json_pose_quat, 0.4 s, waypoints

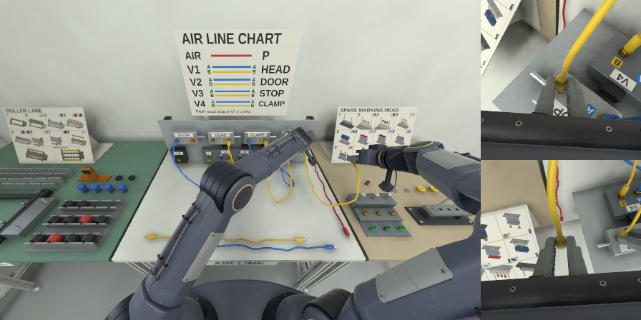R 511 -442 213, 74 9 -66, 1 99 15, 14. L 645 -291 192, 71 -41 -57, 2 82 -57, 14. Base. Camera 54 -3 626, 74 -1 -67, -1 -100 0
{"right": {"position": [0.511, -0.442, 0.213], "rotation": [0.404, 0.034, 0.912, 0.067], "gripper": 0.014}, "left": {"position": [0.645, -0.291, 0.192], "rotation": [0.371, -0.108, 0.879, -0.279], "gripper": 0.014}, "base": [0.000, 0.000, 0.000]}

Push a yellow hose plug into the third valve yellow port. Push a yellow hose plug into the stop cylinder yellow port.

{"right": {"position": [0.512, -0.442, 0.212], "rotation": [0.404, 0.034, 0.912, 0.066], "gripper": 0.000}, "left": {"position": [0.647, -0.291, 0.191], "rotation": [0.378, -0.106, 0.876, -0.279], "gripper": 0.025}, "base": [0.001, 0.000, 0.000]}
